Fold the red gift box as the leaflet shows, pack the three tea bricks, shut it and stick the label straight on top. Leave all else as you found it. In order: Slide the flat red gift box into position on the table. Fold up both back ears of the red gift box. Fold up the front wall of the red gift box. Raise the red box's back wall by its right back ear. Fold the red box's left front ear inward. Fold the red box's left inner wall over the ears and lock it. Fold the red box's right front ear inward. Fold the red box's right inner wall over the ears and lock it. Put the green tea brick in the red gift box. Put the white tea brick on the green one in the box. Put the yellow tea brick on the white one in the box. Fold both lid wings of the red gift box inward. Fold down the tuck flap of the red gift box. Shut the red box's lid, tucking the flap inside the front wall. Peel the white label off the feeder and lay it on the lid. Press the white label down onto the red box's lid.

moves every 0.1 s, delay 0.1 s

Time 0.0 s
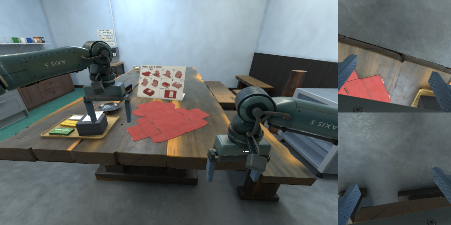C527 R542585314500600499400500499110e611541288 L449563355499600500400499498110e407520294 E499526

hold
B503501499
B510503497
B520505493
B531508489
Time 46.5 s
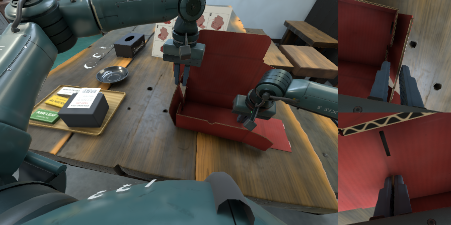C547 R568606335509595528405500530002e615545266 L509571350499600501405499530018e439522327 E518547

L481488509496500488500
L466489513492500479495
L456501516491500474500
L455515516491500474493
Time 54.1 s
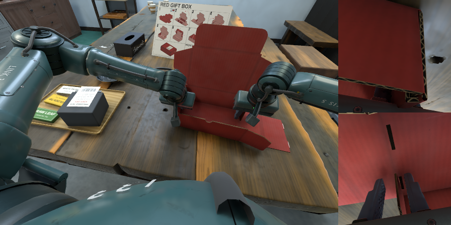C547 R568601335509596527405500530030e615543267 L511601352517583553405500530010e430536328 E518547

hold
hold
hold
hold
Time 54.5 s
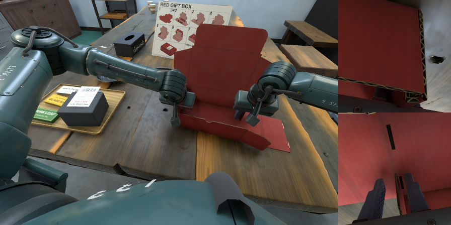C547 R568601335509596527405500530030e615543267 L511601352517583553405500530010e430536328 E518547

R497488496495501502485
R494474488490503504478
R488462478487502505500
R482459469486501505489
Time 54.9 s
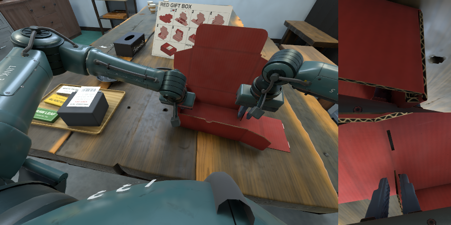C547 R565591330505599516405499532008e615538267 L511601352517583553405500530010e430536328 E518547

R476469457488500504500
R474488450490500503495
R478510450493500502500
R485526456495500501500
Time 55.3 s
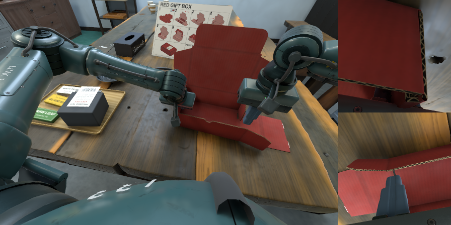C547 R555584310500600503405500532000e616536266 L511601352517583553405500530010e430536328 E518547

R502538468
R519541483498500501500e516515478
R532533497 L501520503
R539521510
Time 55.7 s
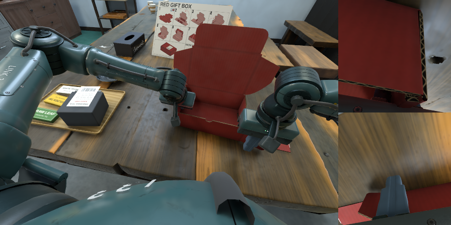C547 R561598301500600500405500532000e622541257 L511600352517583552405500530010e430536328 E518547

R536512525
R528509536
R511502541
R497495540
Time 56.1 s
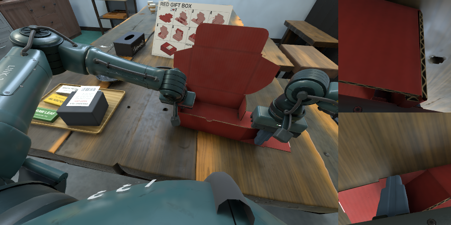C547 R572601313499600499405499532000e622543258 L511600352517584552405500530010e430536328 E518547

R485490534
R478489526
R471494518
R467499512
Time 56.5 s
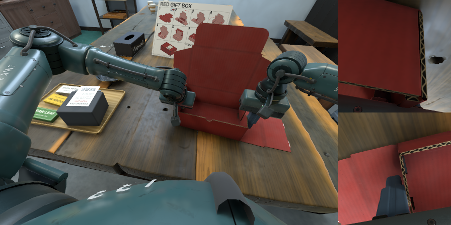C547 R564597324499600499405500532000e614541269 L511600352517584552405500530010e430536328 E518547

R467503502
R470506494
R477506490
R485505490
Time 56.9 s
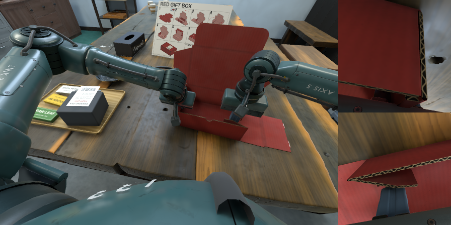C547 R551598322500600500405500532000e608542274 L511600352517584552405500530010e430536328 E518547

R493503494
hold
L500520503
hold
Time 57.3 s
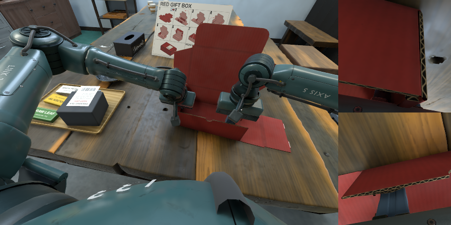C547 R549599321499600500405500532000e608542274 L511600352517584552405500531010e430536328 E518547

hold
hold
R501502502
hold
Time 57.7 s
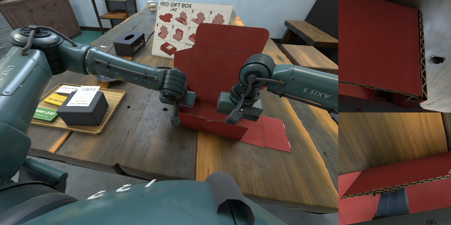C547 R549599321499600500405499532000e608542274 L511600352517584552405500531010e430536328 E518547

hold
R500502502
hold
L500520503
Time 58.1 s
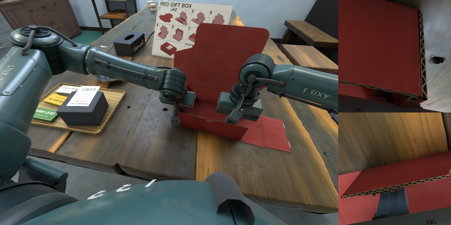C547 R549599321499600500405499532000e608542274 L511600352517584552405500531010e430536328 E518547

R501501502500500500510
R506490508500500500508
R512473516500500499518
R515469515
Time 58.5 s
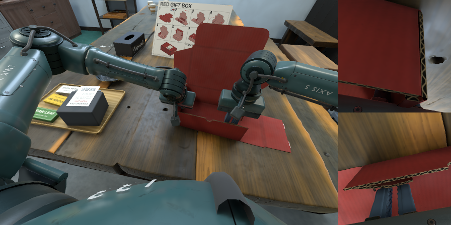C547 R552593324500600500405500532011e608540274 L511600352517584552405500531010e430536328 E518547

R514475506500500500524
R514481500
R514483498499500500520
R520487498e510489489
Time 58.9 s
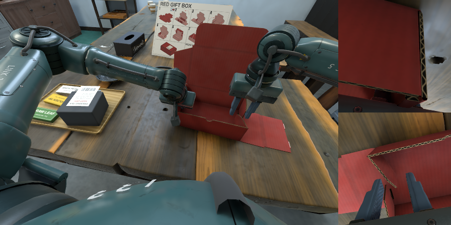C547 R557583324500600500405500532044e610535272 L511600352517584552405500531010e430536328 E518547

R529490498500500501519e515493484
R541496497e521499476
R553503496500500502512
R556514496500500502500
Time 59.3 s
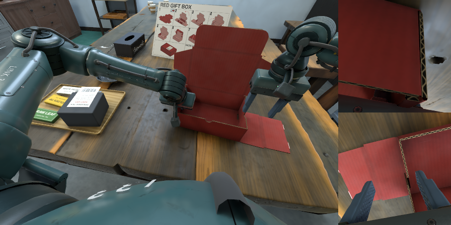C547 R574582322498600501405498532070e619535262 L511601352517584552405500531010e430536328 E518547

R554524497500500502500
R544534498500500502500
R534541499500500502500
R520539500
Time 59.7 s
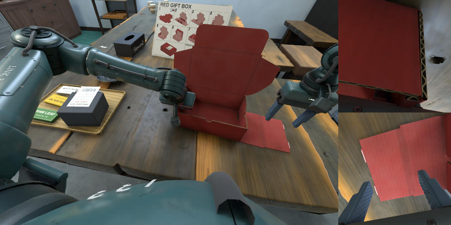C547 R593594321495600501405495532070e625541252 L511601352517584552405500531010e430536328 E518547

R509530501
R503523502501500500500
R501520502
R500515501
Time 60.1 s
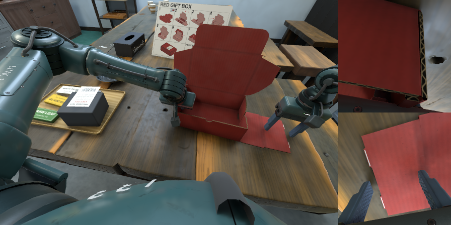C547 R595605320494600502405494532070e626546250 L511601352517584552405500531010e430536328 E518547

hold
hold
R493506503499500501500
R488503504
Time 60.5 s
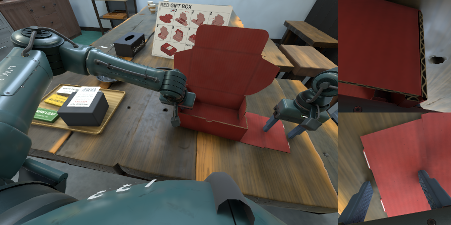C547 R595605321496600502405496532071e626546251 L511601353517584552405500531010e430536328 E518547

R487499503
R493495503
R494490503
R492487503
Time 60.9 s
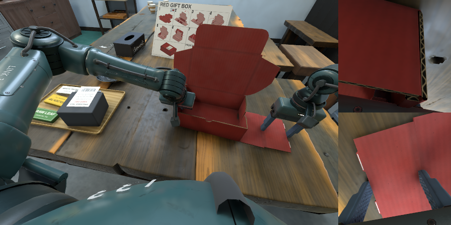C547 R593603321496600501405496532071e625545252 L511601352517584552405500531010e429536328 E518547

R489484504
R487482505
R484483506e497489507
R482485507e496490507
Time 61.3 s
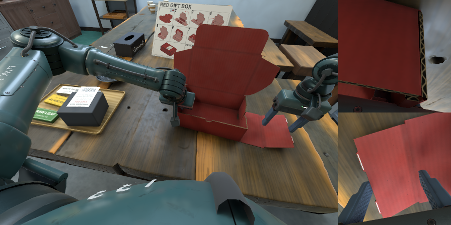C547 R590595322497600501405496532072e624541254 L511601352517584552405500531010e429536328 E518547

R479487508
R479491508500500503484
R486498505501500505500
R494505503502500507469
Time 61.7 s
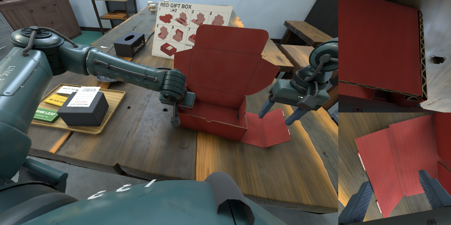C547 R585589324496600502406495533063e623539257 L512601353517584552405500531010e430536328 E518547

R499510501502499507500
R499512501502499508473
R499514501501499508500
R499516501501500508476
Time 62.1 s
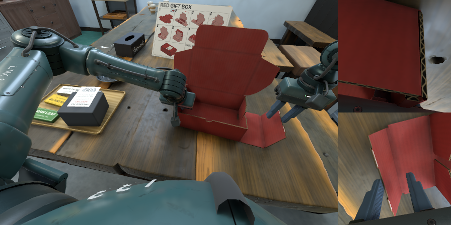C547 R586591323488599504406487532027e624541254 L512601352517584552405500531010e430536328 E518547

R503506501502500506500
R504503500502500505500
R502503501501500504500
hold
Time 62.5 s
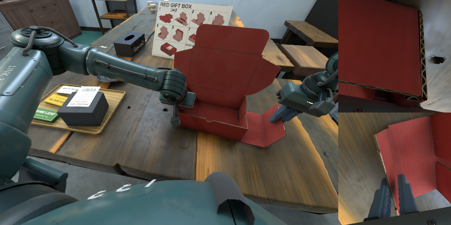C547 R587592323481598507407480532012e626542250 L511601352517584552405500531010e430536328 E518547

hold
R500501502500500500488
hold
hold
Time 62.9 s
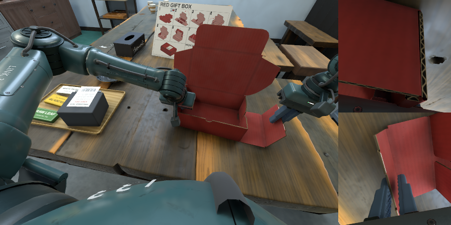C547 R587592323480598507407479532003e626542250 L511601352517584552405500531010e430536328 E518547

hold
R500500502
R498489502500500501500
R495477503500500503500
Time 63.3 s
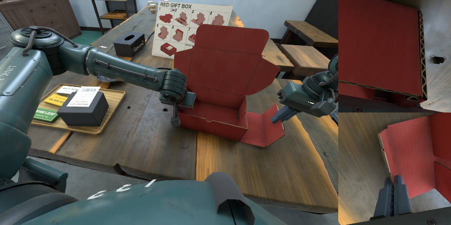C547 R587590323480598507408479532002e626542250 L511601352517584552405500531010e430536328 E518547

R489472505500500501500
R484475507499500498500
R479479509498500495500
R476484510497500493500
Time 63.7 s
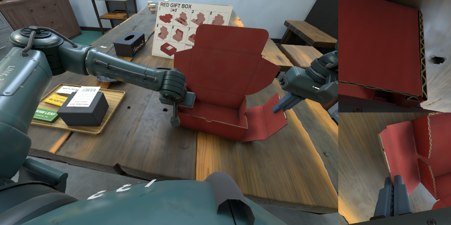C547 R581579325483598506407482532002e623537256 L511601352517584552405501531010e430536328 E518547

R475488510497500492500
R474491511496500491500
R472495511496500490500
R473498511496500490500
